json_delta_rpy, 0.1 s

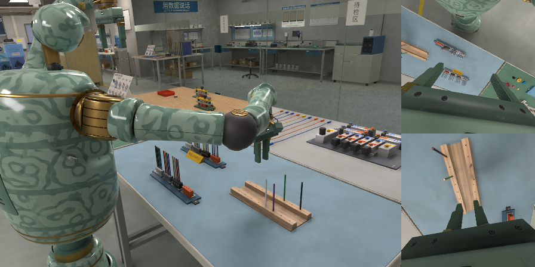R 515 -405 982, 0 0 -100, -97 23 0, 26. L 333 103 1369, 0 0 -100, 0 100 0, 110. Base. Camera -286 -863 1405, 70 63 -34, 66 -75 -6

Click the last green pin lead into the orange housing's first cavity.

{"right": {"position": {"x": 7.7, "y": -20.6, "z": -3.9}}}
